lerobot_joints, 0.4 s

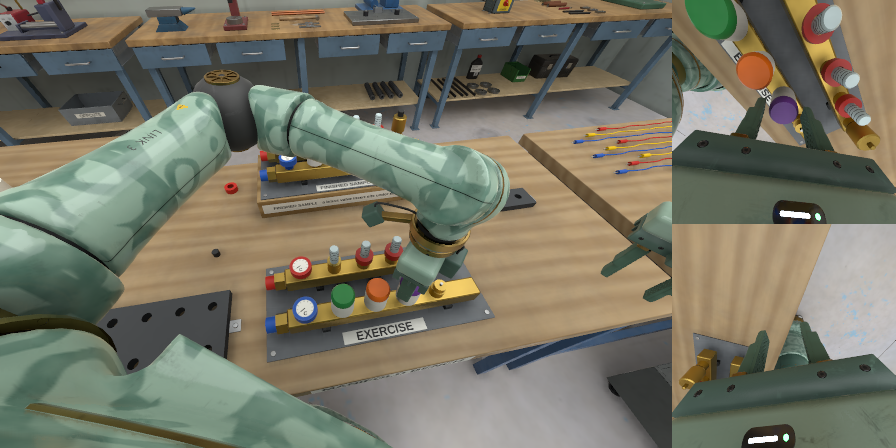R joints 99 57 -93 99 -123 108 33, 488 -314 1023, 0 0 -100, -42 -91 0, 45. L joints 96 13 -94 109 120 -105 29, 369 -5 994, 1 1 -100, 98 -20 1, 50. Torso joints 349. Base. Head 24 50. Camera 133 31 1381, 59 26 -77, 40 -92 0
{"right_j1.pos": 99.3, "right_j2.pos": 56.9, "right_j3.pos": -93.4, "right_j4.pos": 99.4, "right_j5.pos": -122.9, "right_j6.pos": 107.7, "right_j7.pos": 32.8, "right_grip.pos": 41, "left_j1.pos": 95.5, "left_j2.pos": 12.9, "left_j3.pos": -94.0, "left_j4.pos": 109.5, "left_j5.pos": 120.2, "left_j6.pos": -105.0, "left_j7.pos": 28.6, "left_grip.pos": 45, "t1.pos": 348.8, "forward.pos": 0.0, "left.pos": 0.0, "turn_left.pos": 0.0, "pan.pos": 23.7, "tilt.pos": 49.9}

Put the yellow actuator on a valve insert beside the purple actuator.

{"right_j1.pos": 99.3, "right_j2.pos": 56.9, "right_j3.pos": -93.4, "right_j4.pos": 99.3, "right_j5.pos": -122.9, "right_j6.pos": 107.6, "right_j7.pos": 32.8, "right_grip.pos": 41, "left_j1.pos": 102.6, "left_j2.pos": 25.1, "left_j3.pos": -91.3, "left_j4.pos": 118.3, "left_j5.pos": 129.4, "left_j6.pos": -107.9, "left_j7.pos": 26.3, "left_grip.pos": 45, "t1.pos": 348.9, "forward.pos": 0.1, "left.pos": 0.0, "turn_left.pos": 0.0, "pan.pos": 23.6, "tilt.pos": 49.9}
